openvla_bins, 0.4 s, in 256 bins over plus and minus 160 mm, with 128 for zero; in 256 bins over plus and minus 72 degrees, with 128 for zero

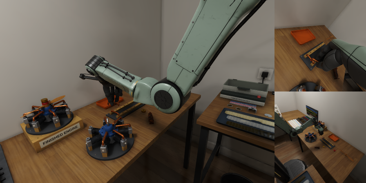R -136 56 807, 5 92 38, 37 -37 85, 3, tips 19 43 149, 31 64 151, 8 66 150, -13 50 68. Base. Camera 475, -5 -92 -38

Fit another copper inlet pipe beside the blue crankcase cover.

106 161 43 125 79 108 1 129 129 128 128 128 128 128 128 128 128 128 128 128 128 128
